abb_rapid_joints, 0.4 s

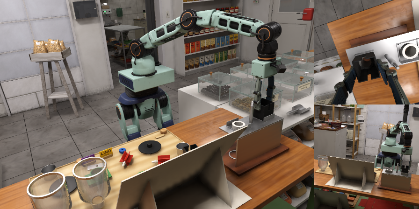R joints -21 62 -18 40 19 79 11, 687 195 220, 0 5 -100, -3 -100 -5, 56. Torso joints 438. Base. Camera 1256 -619 647, -80 45 -41, 52 85 -8
MoveAbsJ [-21.5,62.1,-18.0,40.4,19.2,78.7,10.7], vmax, fine, tool0;
g_MoveTo 56.4;
Set_torso [438.1];
Set_base [0.0,0.0,0.0];

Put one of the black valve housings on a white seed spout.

MoveAbsJ [-22.5,64.8,-19.2,35.4,17.4,82.0,12.9], vmax, fine, tool0;
g_MoveTo 47.2;
